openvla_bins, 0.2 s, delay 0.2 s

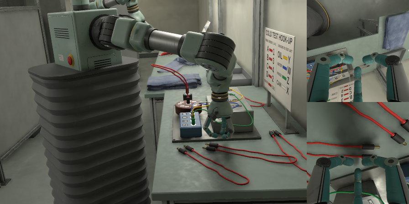R 258 134 1237, 8 95 29, -54 -20 81, 22, tips 0 -20 133, 16 9 133, -16 10 133. L -65 -346 1750, 25 85 46, -29 -39 88, 25, tips 0 21 133, 18 -11 133, -18 -10 132. Base. Camera 561, -8 -95 -29

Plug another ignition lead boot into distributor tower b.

137 140 115 129 134 130 40 128 128 128 128 128 128 128 128 128 128 128 128 128 128 128 46 128 128 128 128 128 128 128 128 128 128 128 128
